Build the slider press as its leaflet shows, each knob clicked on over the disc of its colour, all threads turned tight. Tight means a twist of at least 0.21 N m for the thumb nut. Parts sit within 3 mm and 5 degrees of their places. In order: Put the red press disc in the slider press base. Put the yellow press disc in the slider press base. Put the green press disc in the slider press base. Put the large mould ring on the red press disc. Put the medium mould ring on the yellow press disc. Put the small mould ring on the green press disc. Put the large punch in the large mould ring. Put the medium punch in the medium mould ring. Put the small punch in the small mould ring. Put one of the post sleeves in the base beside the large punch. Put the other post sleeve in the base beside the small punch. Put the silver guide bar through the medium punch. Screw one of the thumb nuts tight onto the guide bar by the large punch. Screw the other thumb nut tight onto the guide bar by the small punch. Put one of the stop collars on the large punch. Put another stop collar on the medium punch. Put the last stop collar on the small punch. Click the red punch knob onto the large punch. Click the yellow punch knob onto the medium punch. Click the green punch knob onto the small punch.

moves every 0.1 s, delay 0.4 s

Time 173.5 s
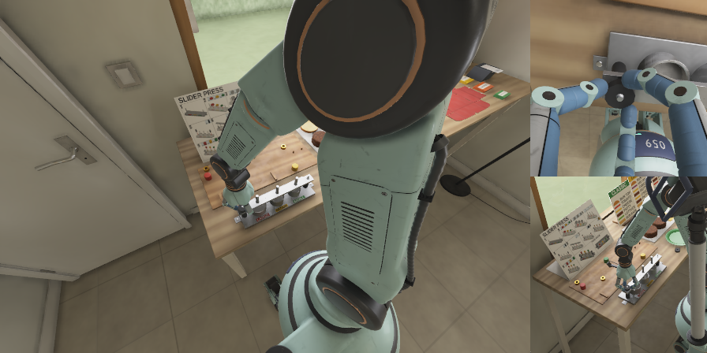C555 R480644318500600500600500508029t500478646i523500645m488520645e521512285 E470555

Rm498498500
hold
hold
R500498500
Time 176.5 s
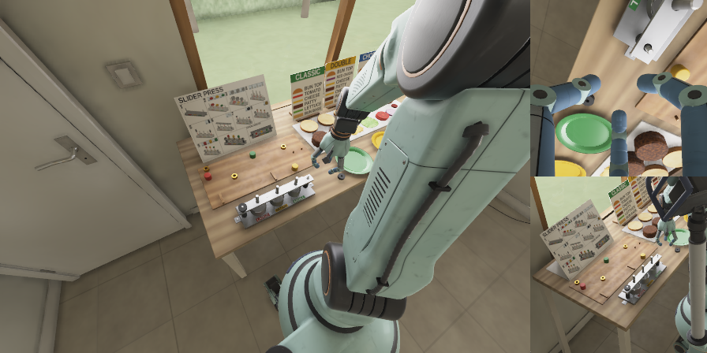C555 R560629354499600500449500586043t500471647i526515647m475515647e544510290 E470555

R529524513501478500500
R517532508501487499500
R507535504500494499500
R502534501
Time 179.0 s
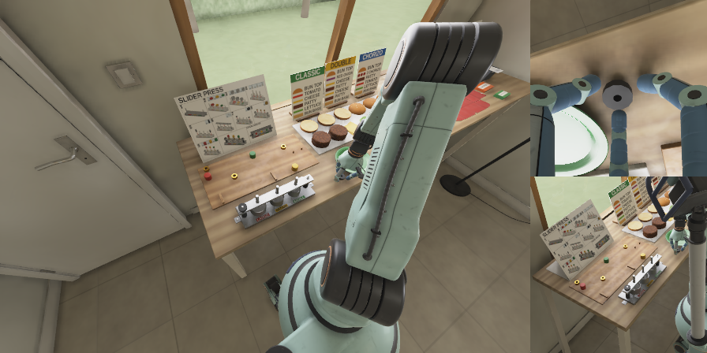C555 R588663366500600500406500533041t500472647i525515647m476515647e563531321 E470555

Rt500501500i495498500m501500500
Rt500503498i496498498m504498498
Rt500507497i492496496m509495496
Rt500508496i491495495m511494495
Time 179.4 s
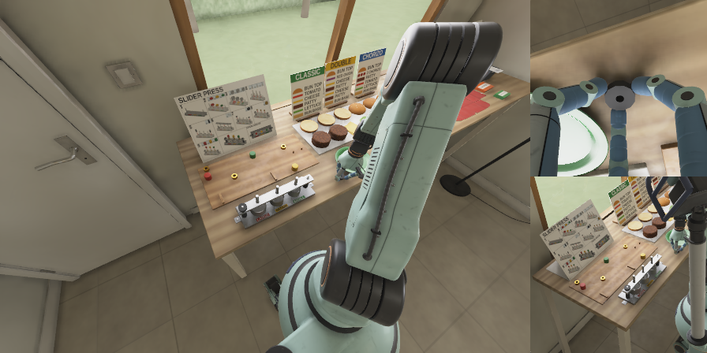C555 R588663366500600500406500533030t500478647i521512647m480511647e563531321 E470555

R500499500t500506497i493496496m508495496
R500493500500499500500t500506498i493496497
R498486499500497500500m508495496
R489477496500489500500
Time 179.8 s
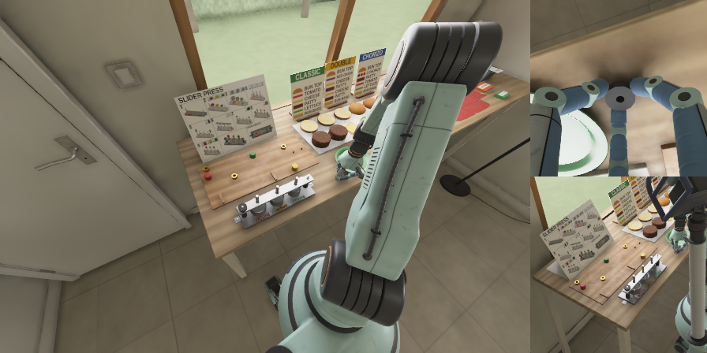C555 R588663366500600500406500533026t500480646i519511646m481511647e563531321 E470555

R480471493500481500500
R473473491500473500500i492496496m509495496
R469479490500469500500t500507497i491495496m509494496
R467482490499468500500t500508497i490495496m510494496
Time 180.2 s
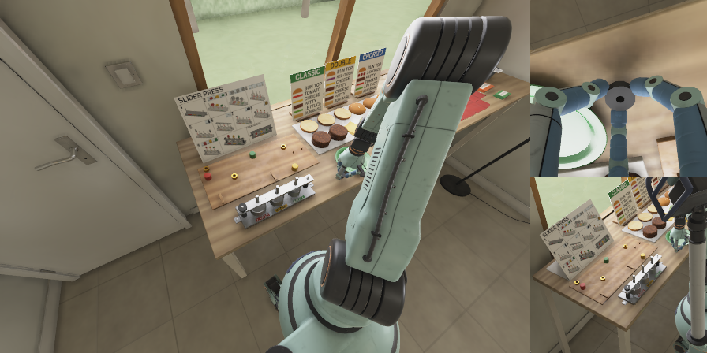C555 R587659365500600500404500529026t500480646i519511646m482511646e562529319 E470555

R467484489499467500500t500508496m511493495
R468484489500467501500i490494496
R467484489500467501500
R467484489500468500500t500508497
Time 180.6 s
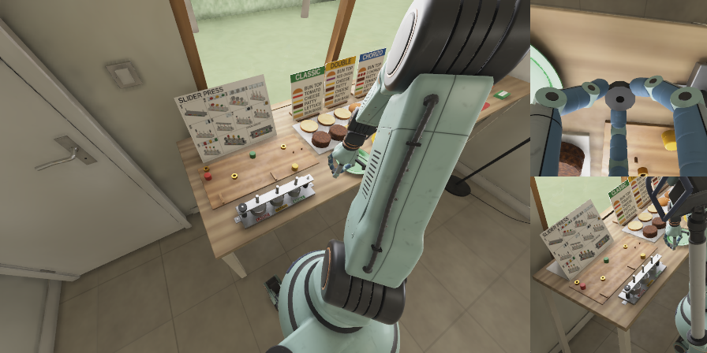C555 R575648361500600501401500488025t500480646i519511646m482510646e554521309 E470555

R468484490499468500500
R470485490499469501500
R473487491500472501500
R479490493500480501500
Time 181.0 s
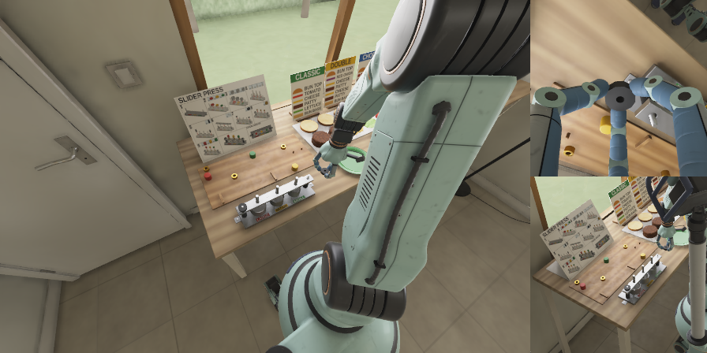C555 R560641356500600501419501441025t500480646i519510646m482510646e546515300 E470555

R487493496500487501500
R495497499
hold
R500500500499500500500
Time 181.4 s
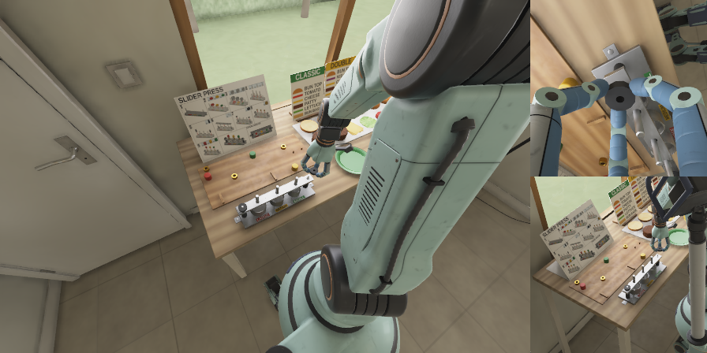C555 R547634352500600501453501412025t500480646i519510646m482510646e541511291 E470555

hold
hold
R500506502
R500512503
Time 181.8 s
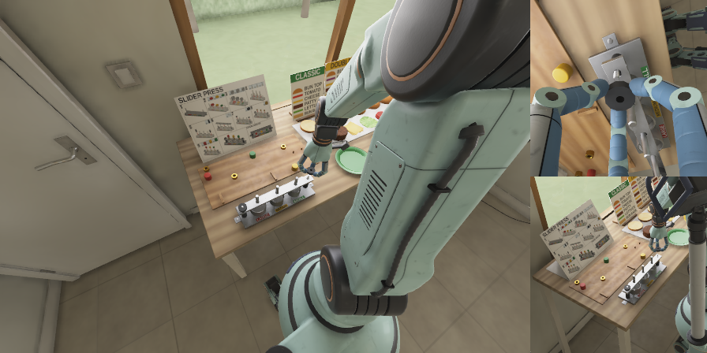C555 R545633351500600500460500408025t500480646i519510646m482510646e540510289 E470555

R499514503
R499514502i489495496
R500511501
R501507500
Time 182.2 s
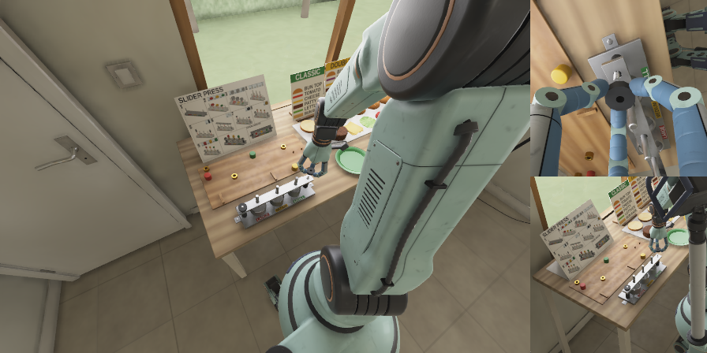C555 R545634351500600500460500408025t500480646i519510646m482510646e540511290 E470555

R500505500
R500506500
R500507500
R500507500
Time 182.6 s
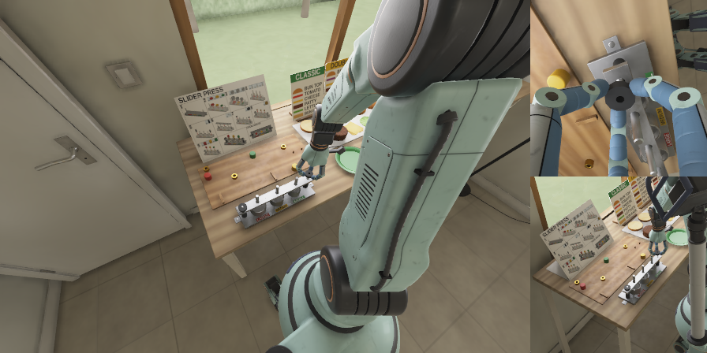C555 R545640352500600500460500408025t500480646i518511647m482510646e540513295 E470555

R500504499
hold
hold
R499501500500522500500
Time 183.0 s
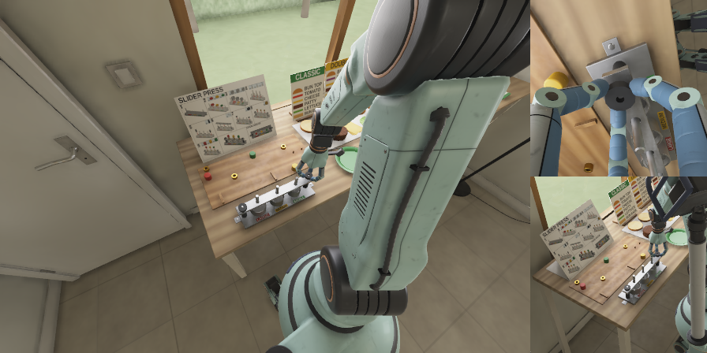C555 R545643352500600500460500408025t500480646i519511647m482510646e540514297 E470555

R499501500500544500500
R500501500500552500500
R500501500500553499500
R499501500500552499500i488497494
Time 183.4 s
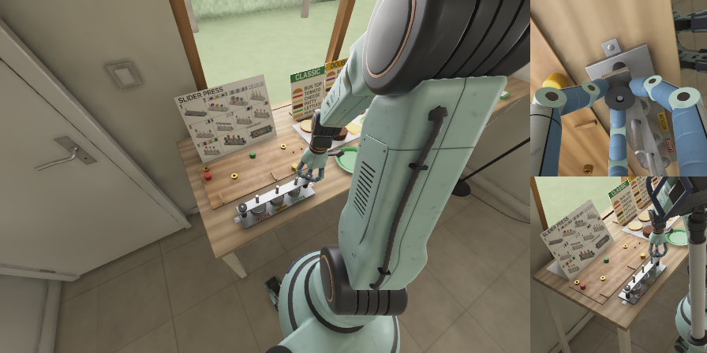C555 R545644352500600500456500410025t500480646i519510647m482510646e540514298 E470555

R499501500500553500500
R499501500501553500500
R499501500500553499500
R499500501500553500500
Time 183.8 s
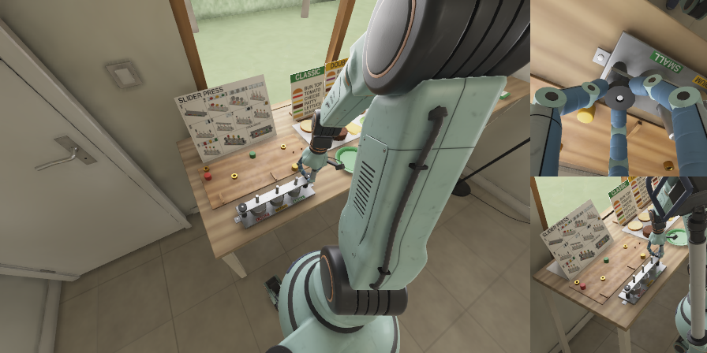C555 R545644352500600500406500467025t500480646i519509647m482510646e540514298 E470555

R499500501500554500500
R499500501500554500500
R499500501501553500500
R499500501501553500500
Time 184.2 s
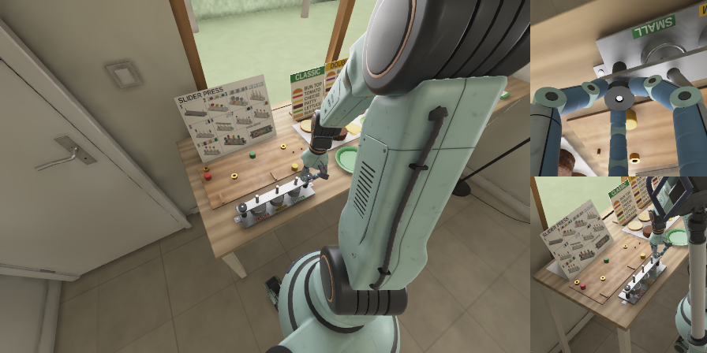C555 R545644352500600500410500544025t500480647i519509646m482510646e540514298 E470555

R499500501500553500500
R499500501500553500500
R499500501500552500500
R500500501501553500500i489498496m510494495
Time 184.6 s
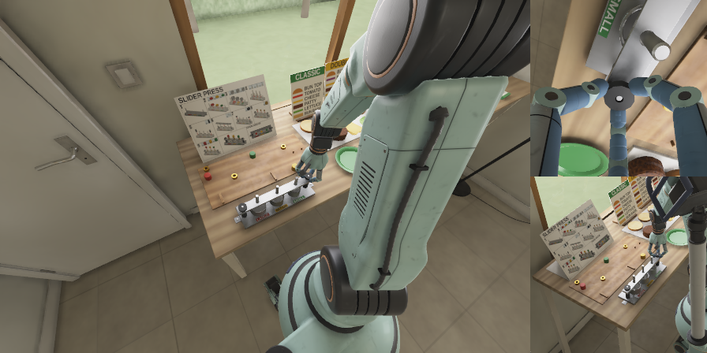C555 R545644352500600500470500595025t500480647i519509646m482510646e540514298 E470555

R500500501501553499500
R500500501500552500500
R500500501500552500500
R501500500500553500500
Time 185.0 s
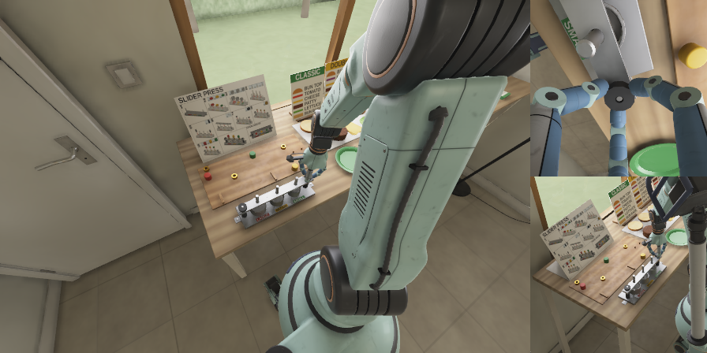C555 R545644352500600500538500592025t500480647i518510646m481510646e540514298 E470555

R500500500501553500500
R500500500500553499500
R501500499500553499500
R501500499500553500500
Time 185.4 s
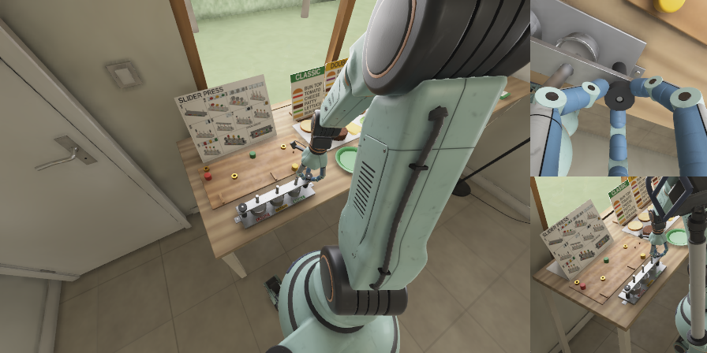C555 R545644352500600500593500537025t500480646i518511646m481510646e540514298 E470555

R500500499500553500500
R500500499500552500500
R500500498500549499500
R500500498500531499500
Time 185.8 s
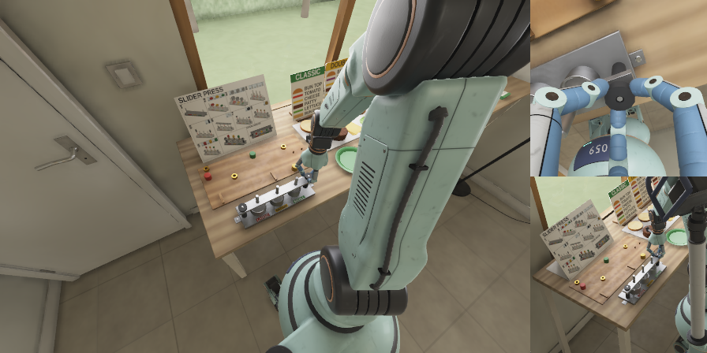C555 R545644352500600500586500449025t500480646i519511646m482510646e540514298 E470555

R500500498500511500500
hold
hold
Rt500507497i492497497m508495496
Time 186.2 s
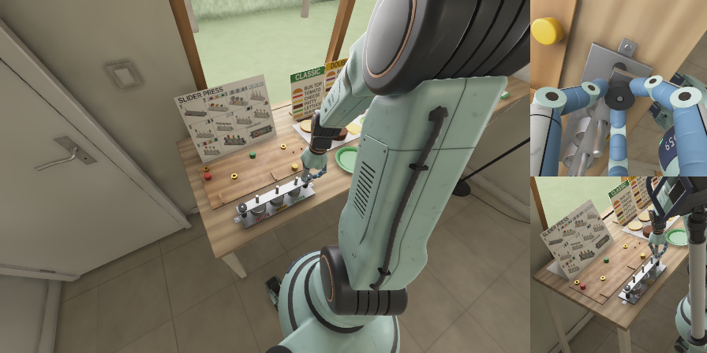C555 R545644352500600500530500405025t500480646i519510646m482510646e540514298 E470555

Rt500502499i497499499m503498499
Rt500499500i501501500m499501500
Rt500497500i502502500m497502500
Rt500497500i503503500m497502500
Ri502502500
Ri501500500
hold
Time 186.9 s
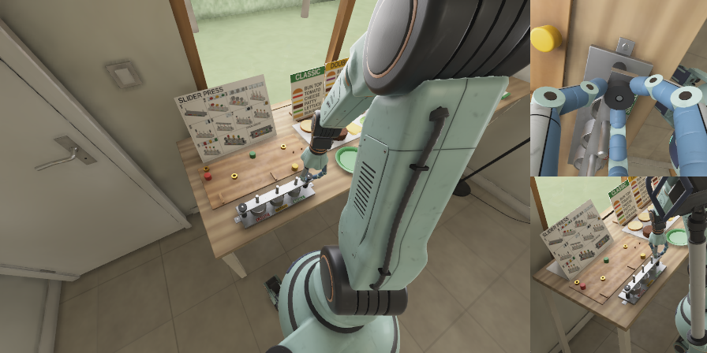C555 R545644352500600501526501403028t500478647i520510646m481510646e540514297 E470555

R500499500i499500500
R500497500
R500495500500496500500
R500496500500477500500
R500497500500458500500
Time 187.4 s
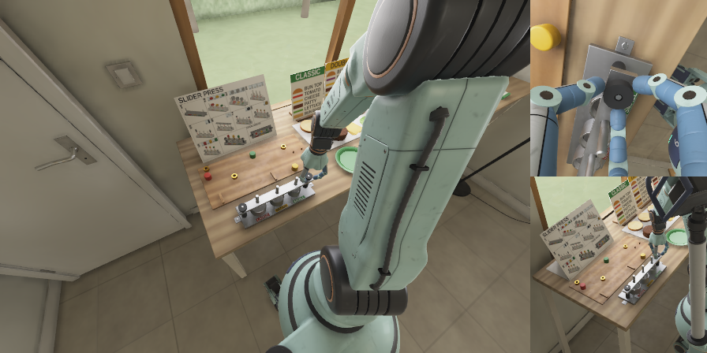C555 R545644352500600500526500404034t500475647i522512646m478512646e540514297 E470555

R500498500500449500500t500499500i501500500
R500498500499447500500m500501500
R500499500499447500500t500499500
R500500500500447501500m499501500
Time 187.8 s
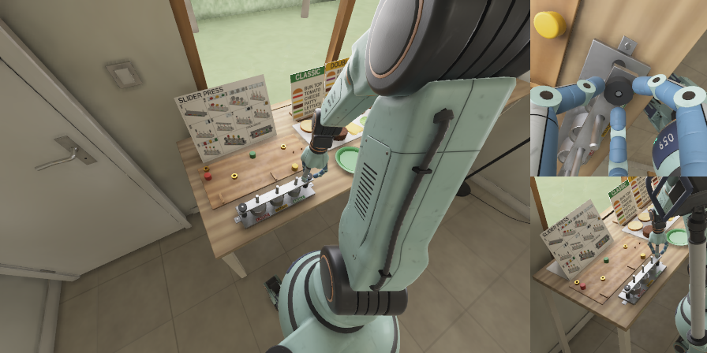C555 R545642352500600500541500409033t500475647i521512646m478512646e540513296 E470555

R500500500500447501500
R500500500500447500500
R500500500500447500500
R500500500500447500500
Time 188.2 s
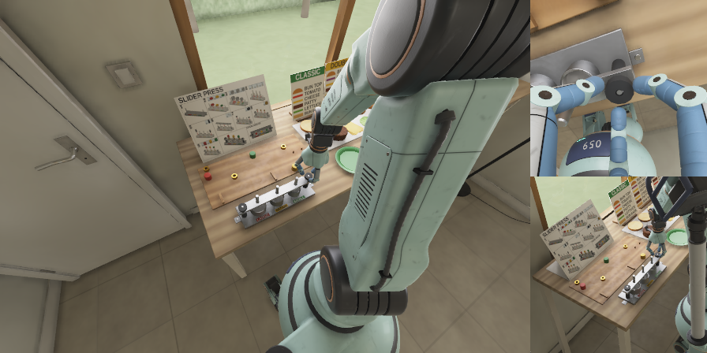C555 R545641352500600500597500475035t500474647i522512646m478513646e540513296 E470555

R500500500500447500500
R500500500499447500500
R500500500499447500500
R500500500500447501500
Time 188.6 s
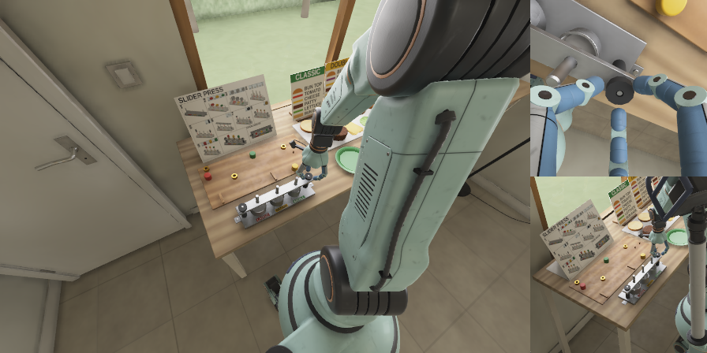C555 R545641352500600500585500553035t500474647i522512646m477513646e540513296 E470555

R500500500500447501500
R500500500500447500500
R500500500500448500500
R500500500500447500500
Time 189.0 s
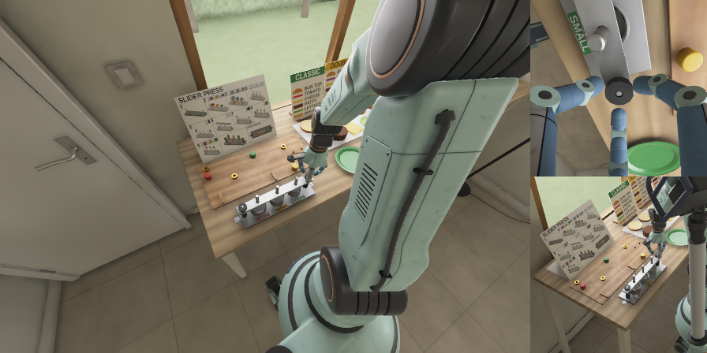C555 R545641352500600500520500598035t500474647i522512646m477513646e540513296 E470555

R500500500500447500500
R500500500500447500500
R500500500500447500500
R500500500500447500500
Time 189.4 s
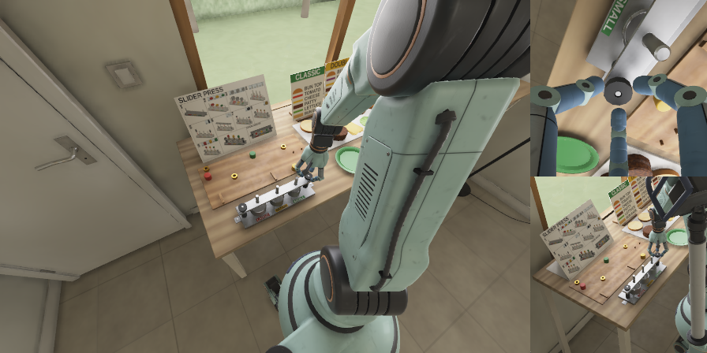C555 R545641352500600500443500582035t500474647i522512646m477513646e540513296 E470555

R500500500500447500500
R500500500500447500500
R500501500500448500500
R500502500500447500500
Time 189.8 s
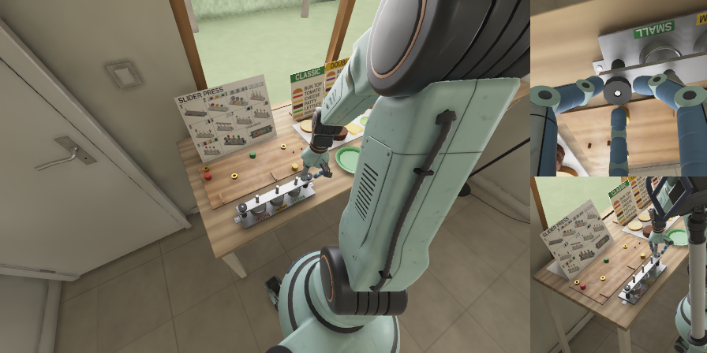C555 R545641352500600500401500516035t500474647i522512646m477513646e540513295 E470555

R500502500500447500500
R500502500500450500500
R500504500500469500500
R500505500
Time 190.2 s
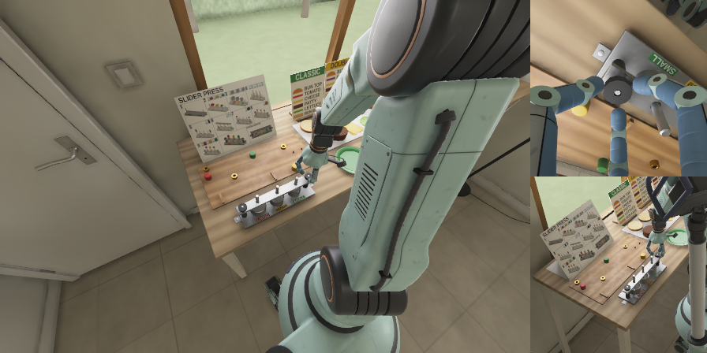C555 R545642352500600500420500440035t500474647i522512646m477513646e540513296 E470555

hold
hold
hold
Rt500505500i496498500m504498500
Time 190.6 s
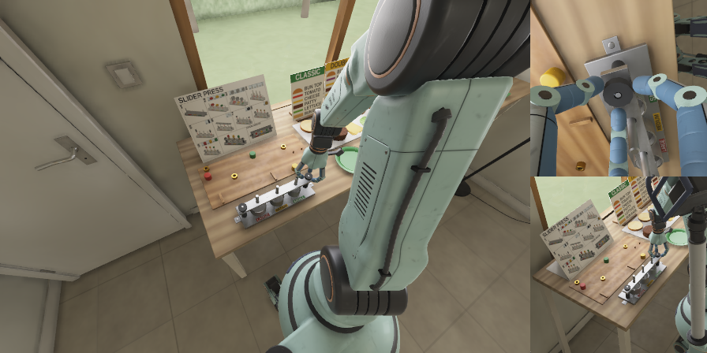C555 R545643352500600500467500406035t500474647i522512646m477513646e540513297 E470555

hold
Rt500506500i496498500m504498500
Rt500500499i496498500m504498500
Ri500501500m504498500
Rt500503499i499499500m501499500
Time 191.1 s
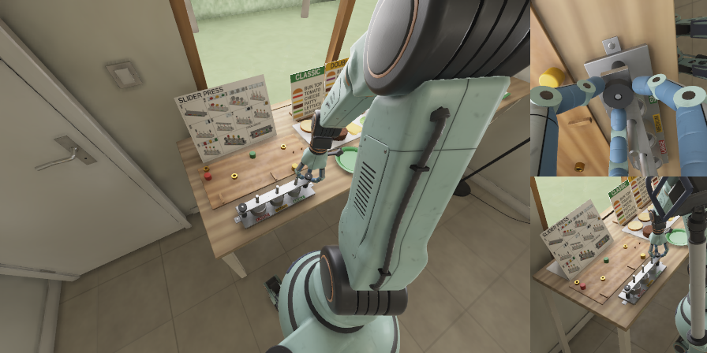C555 R545643352500600500466500406032t500477647i521512646m479512646e540514297 E470555

Rt500508498i495497498m504497498
Rt500510497i491495496m507496496
R500500500500512500500
R500500499500533500500t500508497i492495496
R500500499500548500500
R500500499500553500500m507496497
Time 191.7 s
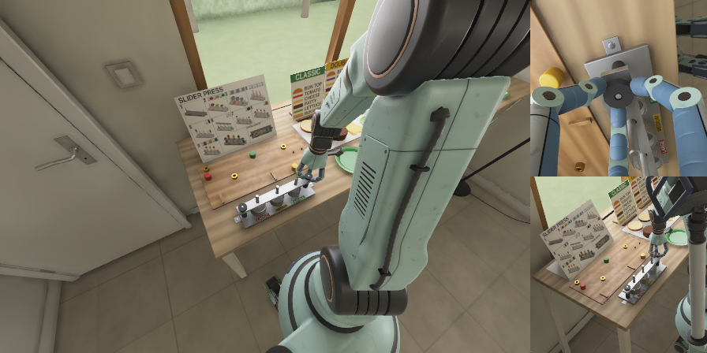C555 R545643352500600500466500406027t500478647i519511647m482510647e540514297 E470555

R500500499500553500500t500509497i491494496m508495497
R500500499499553500500t500510496i490494495m509495495
R500500499499554500500i489493495m510494495
R499500499500553500500
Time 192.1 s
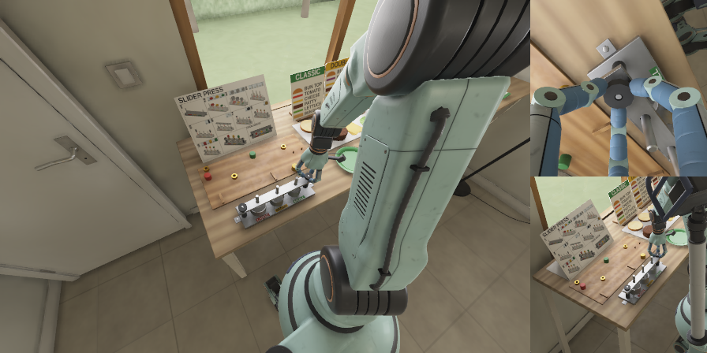C555 R545643352500600501438500422026t500479647i518510646m482510646e540514297 E470555

R499500499500553500500
R499500499500553500500i490493495m510495495
R499500499500553500500
R499500499500553500500
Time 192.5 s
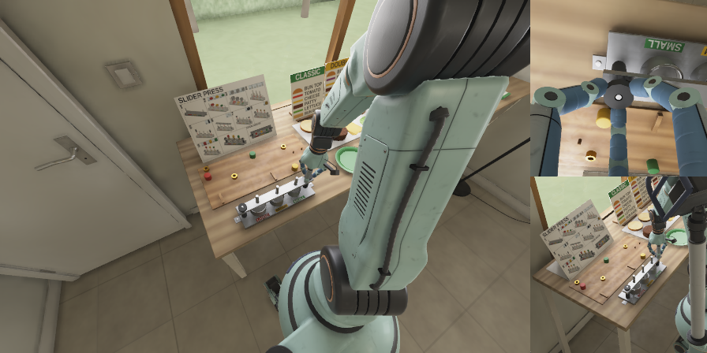C555 R545644352500600500400500502025t500479647i518511646m482510646e540514297 E470555

R499500499500554500500
R499500499500553500500
R499500499500553500500
R499500499500553500500
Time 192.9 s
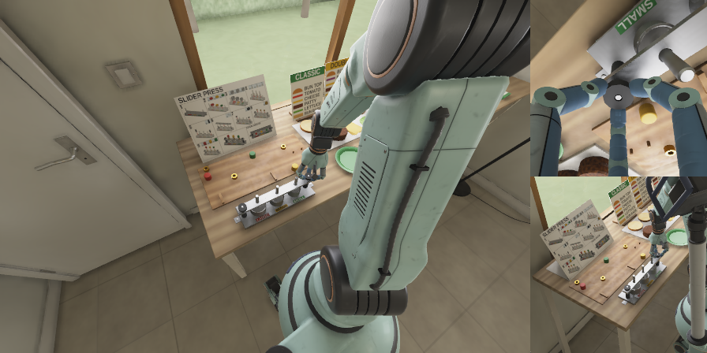C555 R545644352500600500432500573025t500479647i518510646m482510646e540514297 E470555

R499500500500553500500
R499500500500553500500
R499500500500553500500
R499500500500554500500
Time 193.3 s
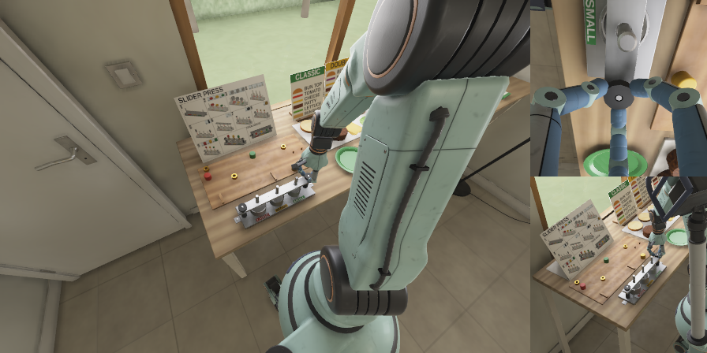C555 R545644352500600500506500600025t500479647i518511646m482510646e540514297 E470555

R499500500500554500500
R499500500500554499500
R500500500500553499500
R500500500501553500500
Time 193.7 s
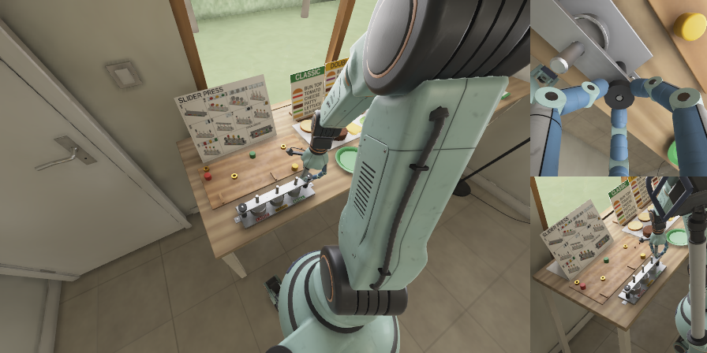C555 R545644352500600500576500565025t500480647i518511646m482511646e540514298 E470555

R500500500501552500500
R500500500500553500500
R500500500500553500500
R500500500500553500500
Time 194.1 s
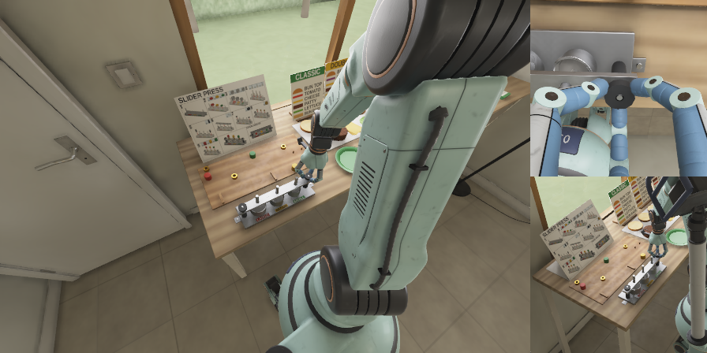C555 R545644352500600500599500488025t500480647i518511646m483511646e540514298 E470555

R500500500500542500500
R500500500499520500500
hold
hold
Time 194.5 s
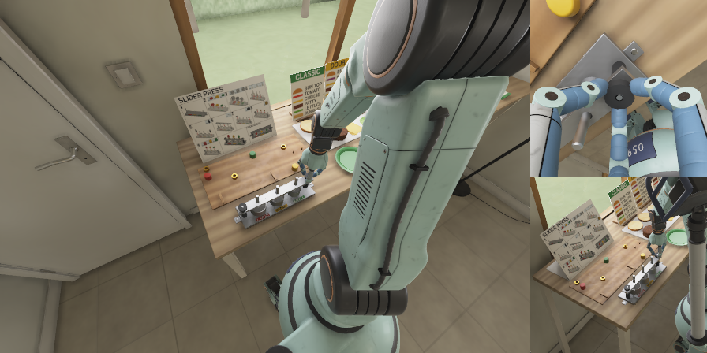C555 R545644352500600501561501420025t500480647i518511646m483511646e540514297 E470555

Rt500507498i492494496m507496497
R500499499t500502499i497498499m503498499
Rt500499500i501501500m499501500
Rt500497500i503502500m497502500
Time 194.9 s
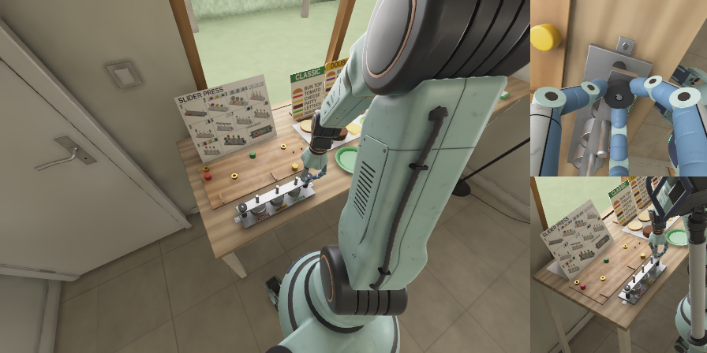C555 R545644352500600500527500404025t500479647i518511646m483511646e540514298 E470555

Rt500497500i503502500m497502500
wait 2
Rt500499500m499500500
hold
R500498500m499500501
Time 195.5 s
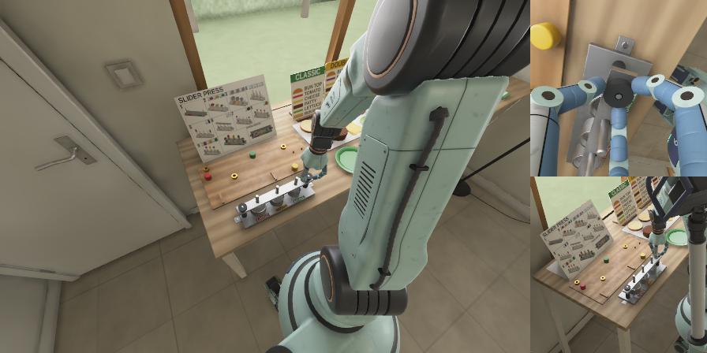C555 R545644352500600500527500404030t500476647i521512647m481512646e540514297 E470555

R500495500500497500500
R500496500500478500500
R500497500500457500500m499500500
R500498500500449500500
R500498500500447500500
R500499500500448500500
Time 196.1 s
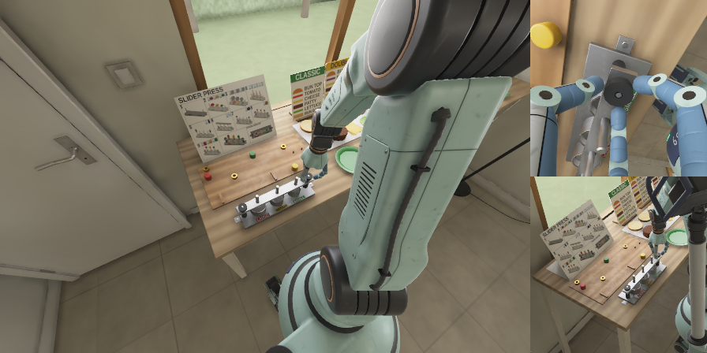C555 R545643352500600500529500404035t500474647i522513647m478513647e540513297 E470555

R500500500500447501500
R500500500500447501500
R500500500500447500500
R500500500500447500500
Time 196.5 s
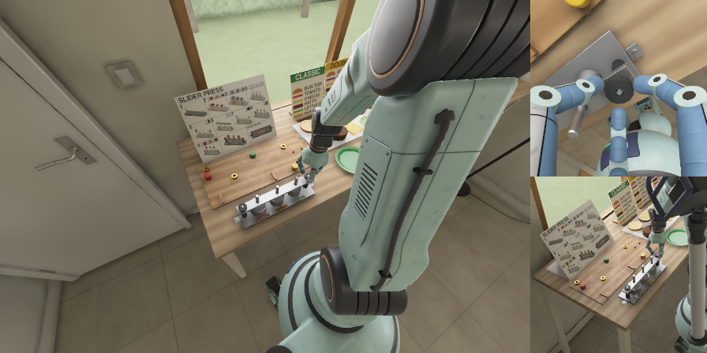C555 R545642352500600500579500439035t500474647i522513647m478513647e540513296 E470555

R500500500500448500500
R500500500500448500500
R500500500499446500500
R500500500499446500500
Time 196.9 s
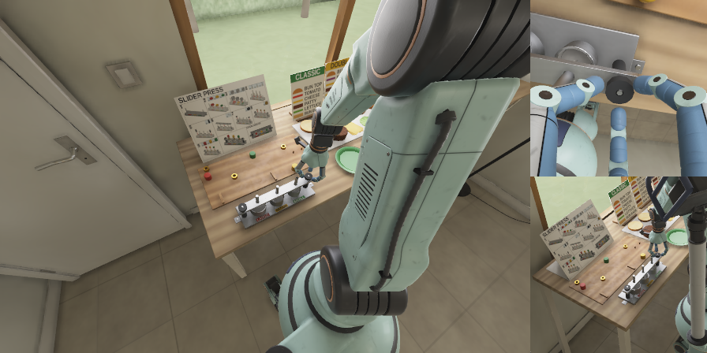C555 R545641352500600500599500515035t500474647i522513647m477513647e540513296 E470555

R500500500500447500500
R500500500500448501500
R500500500500447501500
R500500500500447500500
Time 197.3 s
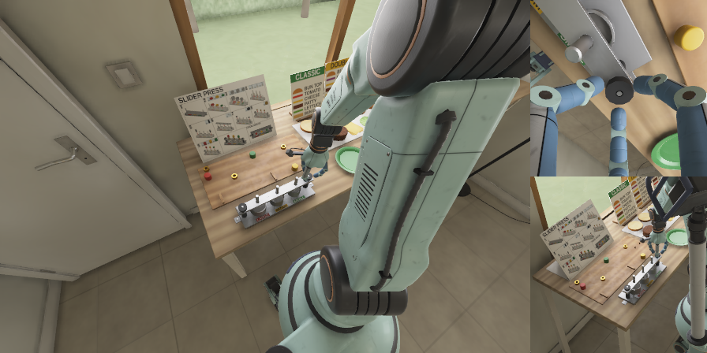C555 R545641352500600500549500587035t500474647i522513647m477513647e540513296 E470555

R500500500500447500500
R500500500500447500500
R500500500500447500500
R500500500500447500500
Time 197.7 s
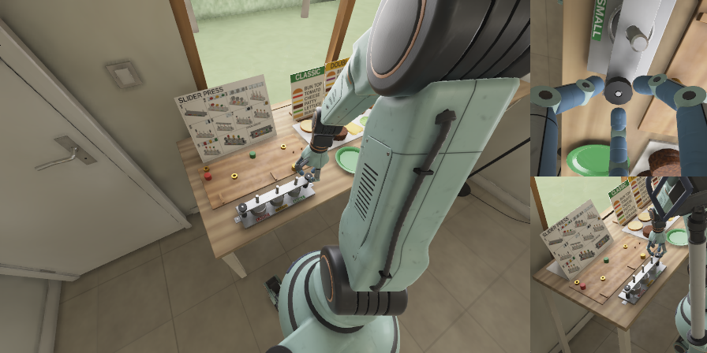C555 R545641352500600500480500598035t500474647i522513647m477513647e540513296 E470555

R500500500500447500500
R500500500500447500500
R500500500500447500500
R500501500500447500500
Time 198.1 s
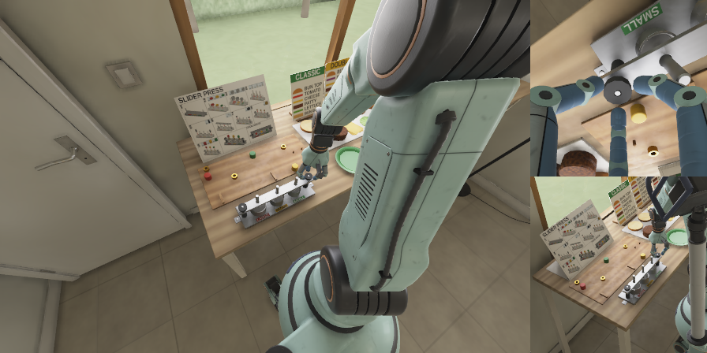C555 R545641352500600500416500554035t500474647i522513647m477513647e540513296 E470555

R500502500500447500500
R500502500500446500500
R500502500500450500500
R500504500500470500500
